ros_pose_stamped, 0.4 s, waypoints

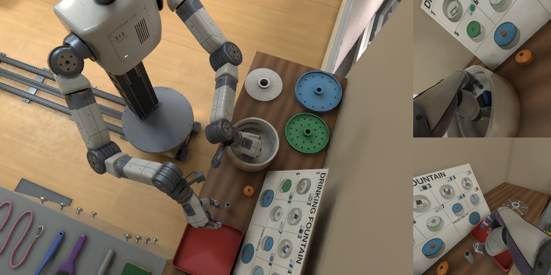R 731 -229 166, 42 48 -77, 76 -65 1, 21, tips 15 22 124, 15 71 125, 7 44 74, -10 40 66, -22 39 59. L 653 29 59, -5 22 -97, -92 -40 -4, 32, tips 14 -14 124, 15 -79 125, 6 -43 74, -10 -41 65, -21 -39 59. Base. Camera 800 -304 1177, -26 22 -94, 73 69 -4
right_pose: {position: {x: 0.7311, y: -0.2290, z: 0.1665}, orientation: {x: -0.855, y: -0.394, z: -0.307, w: 0.139}}
right_gripper: {position: 0.0206}
right_thumb: {thumb_x: 0.0147, thumb_y: 0.0218, thumb_z: 0.1240}
right_index: {index_x: 0.0148, index_y: 0.0712, index_z: 0.1251}
right_middle: {middle_x: 0.0067, middle_y: 0.0437, middle_z: 0.0741}
right_ring: {ring_x: -0.0099, ring_y: 0.0400, ring_z: 0.0659}
right_little: {little_x: -0.0217, little_y: 0.0393, little_z: 0.0594}
left_pose: {position: {x: 0.6534, y: 0.0291, z: 0.0588}, orientation: {x: -0.833, y: 0.542, z: 0.082, w: 0.076}}
left_gripper: {position: 0.0316}
left_thumb: {thumb_x: 0.0144, thumb_y: -0.0143, thumb_z: 0.1242}
left_index: {index_x: 0.0147, index_y: -0.0786, index_z: 0.1254}
left_middle: {middle_x: 0.0064, middle_y: -0.0433, middle_z: 0.0740}
left_ring: {ring_x: -0.0102, ring_y: -0.0412, ring_z: 0.0647}
left_little: {little_x: -0.0214, little_y: -0.0394, little_z: 0.0590}
base: {forward: 0.0000, left: 0.0000, turn_left: 0.000}

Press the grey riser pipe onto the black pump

right_pose: {position: {x: 0.7282, y: -0.1791, z: 0.1187}, orientation: {x: -0.887, y: -0.436, z: -0.136, w: 0.065}}
right_gripper: {position: 0.0211}
right_thumb: {thumb_x: 0.0146, thumb_y: 0.0213, thumb_z: 0.1240}
right_index: {index_x: 0.0146, index_y: 0.0713, index_z: 0.1251}
right_ring: {ring_x: -0.0099, ring_y: 0.0400, ring_z: 0.0660}
right_little: {little_x: -0.0215, little_y: 0.0393, little_z: 0.0591}
left_pose: {position: {x: 0.6469, y: 0.1266, z: 0.1372}, orientation: {x: -0.869, y: 0.477, z: -0.128, w: -0.035}}
left_gripper: {position: 0.0322}
left_thumb: {thumb_x: 0.0145, thumb_y: -0.0140, thumb_z: 0.1242}
left_index: {index_x: 0.0147, index_y: -0.0787, index_z: 0.1254}
left_middle: {middle_x: 0.0065, middle_y: -0.0437, middle_z: 0.0734}
left_ring: {ring_x: -0.0103, ring_y: -0.0407, ring_z: 0.0650}
left_little: {little_x: -0.0214, little_y: -0.0395, little_z: 0.0587}
base: {forward: -0.0001, left: -0.0001, turn_left: 0.000}
